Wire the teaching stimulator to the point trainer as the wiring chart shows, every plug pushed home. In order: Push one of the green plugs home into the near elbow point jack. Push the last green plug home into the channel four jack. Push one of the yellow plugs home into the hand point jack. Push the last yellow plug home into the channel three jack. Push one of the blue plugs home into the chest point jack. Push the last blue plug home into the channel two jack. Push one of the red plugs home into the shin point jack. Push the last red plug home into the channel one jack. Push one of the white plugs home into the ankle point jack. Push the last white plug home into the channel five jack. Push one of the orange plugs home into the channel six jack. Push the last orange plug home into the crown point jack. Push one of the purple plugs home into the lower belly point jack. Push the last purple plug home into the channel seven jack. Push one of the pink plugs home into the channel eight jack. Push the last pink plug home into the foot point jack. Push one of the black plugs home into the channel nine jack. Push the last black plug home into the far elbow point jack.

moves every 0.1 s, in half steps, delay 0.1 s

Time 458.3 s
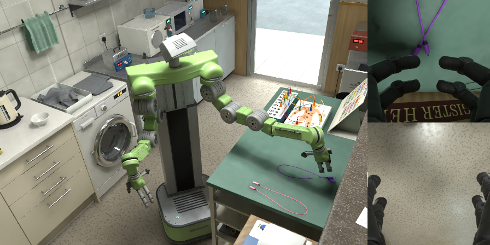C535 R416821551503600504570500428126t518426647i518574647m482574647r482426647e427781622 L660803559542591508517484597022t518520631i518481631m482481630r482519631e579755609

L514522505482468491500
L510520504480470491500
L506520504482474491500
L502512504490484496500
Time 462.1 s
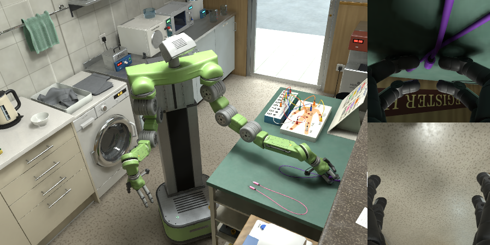C535 R416821551503600504570500428126t518426647i518574647m482574647r482426647e427781621 L672821561572569496505501600017t518516630i518483630m482484631r482516631e572779617

L498502502t500497500i500505500m500505500r500495500
Lt500502500i500505500m500505500r500495500
Lm500505500r500495500
Li500505500m500505500r500495500
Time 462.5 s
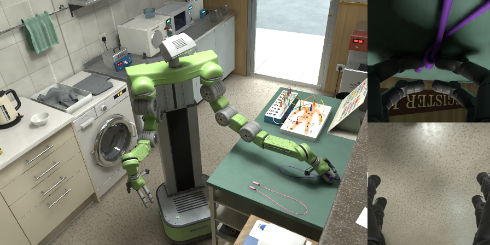C535 R416821551503600504570500428126t518426647i518574647m482574647r482426647e427781621 L672821561572569496505501600013t518515630i518487630m482489631r482511631e572779617

Li500505500m500505500r500495500
Lm500505500r500495500
Li500505500m500505500r500495500
Li500505500m500506499r500494499
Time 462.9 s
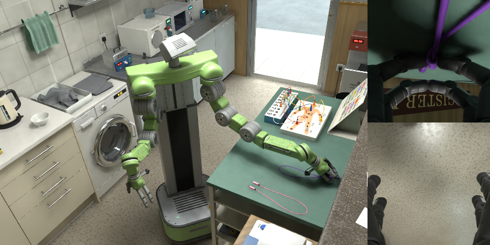C535 R416821551503600504570500428126t518426647i518574647m482574647r482426647e427781621 L672821561572569496505501600011t518517630i518490631m482493631r482507632e572779617

Li500505500m500506499r500494499
Li500506499
Li500506499m500506498
Lt500496500i500502499m500504497r500495497
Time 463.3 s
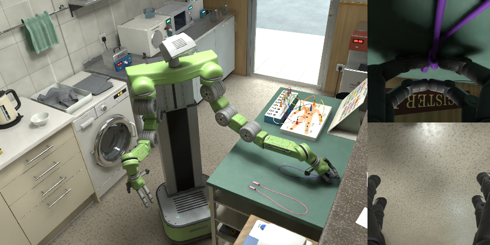C535 R415821551503600504570500428126t518426647i518574647m482574647r482426647e427781621 L672821561572569496505501600010t518518631i518492632m482494633r482506633e572779617

Lt500491497i500508495m500511493r500489492
Lt500488495i500513491m500516489r500483488
Lt500486493i500517489m500519487r500481486
L498500502i500517489
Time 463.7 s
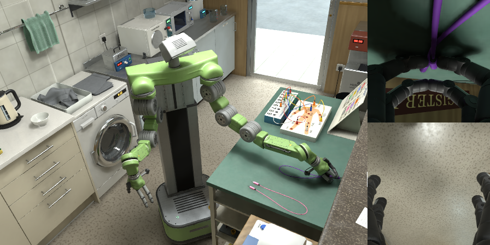C535 R416821551503600503570500428126t518426647i518574647m482574647r482426647e427781621 L672821561572569496505500600008t518516631i518492631m482494632r482505632e572779617

L498494500
L498484500m500519487r500481487
L498470500t501490494i500514492m500516490r500484490
L498464502t501491495i500512494m500515491r500485491
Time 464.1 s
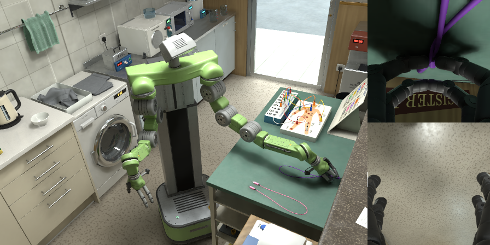C535 R416821551503600504570500428126t518426647i518574647m482574647r482426647e427781621 L672819561572569496505500600005t518515632i518493630m482495632r482505632e572779617

L498452502t500493496i500508496m500512493r500488493
L498456502
L498474502
hold
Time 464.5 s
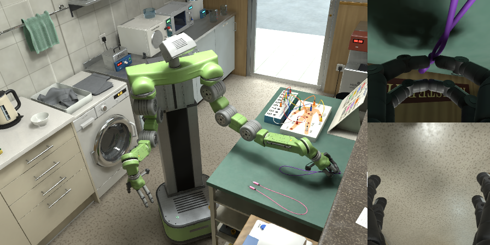C535 R416821551503600504570500428126t518426647i518574647m482574647r482426647e427781622 L672811561572569496505500600005t518515632i518493631m482495632r482505632e572776617

hold
hold
L500510502t500494496i500508496m500511494r500488494
L498524502t500494497i500507497m500510495r500490495
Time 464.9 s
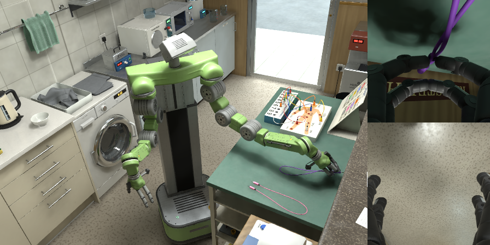C535 R416821551503600504570500428126t518426647i518574647m482574647r482426647e427781622 L672811561572569496505500600005t518515632i518493631m482495632r482505633e572777617

L498530502t500495497i500506497m500509495
L498528502m500509495r500491495
L498528502i500505497
L498528502i500505498m500508496r500492496
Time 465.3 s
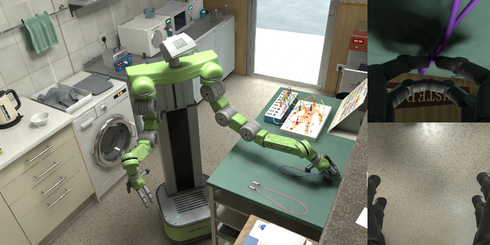C535 R416821551503600504570500428126t518426647i518574647m482574647r482426647e427781622 L672817561572569496505500600005t518515632i518493631m482494633r482505633e572779617

L498514502t500498498i500500499m500503497r500497497
Lt500502500i500493500m500493498r500507498
Lt500505501i500488500m500487498r500514498
Lt500506501i500487500m500487499
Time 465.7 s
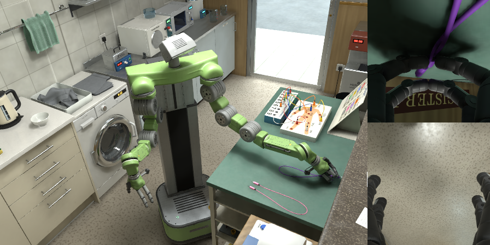C535 R416821551503600504570500428126t518426647i518574647m482574647r482426647e427781621 L672820561572569496505500600009t518515631i518490630m482491631r482508631e571779618

L500498500t501504499
Li500496500
Li500499500r500502499
hold
